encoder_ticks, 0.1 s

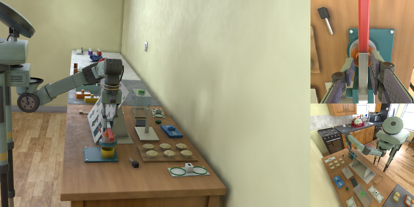R joints 9 117 81 76 65 104 4, 567 -427 166, 0 0 -100, -100 8 0, 26. Torso joints 604. Base. Camera 305 -1812 669, 30 91 -27, 95 -29 9
2145,3381,2973,2915,2786,3230,2098,26,604,0,0,2048

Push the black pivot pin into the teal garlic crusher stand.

2186,3393,2986,2828,2792,3258,2126,26,604,0,0,2048
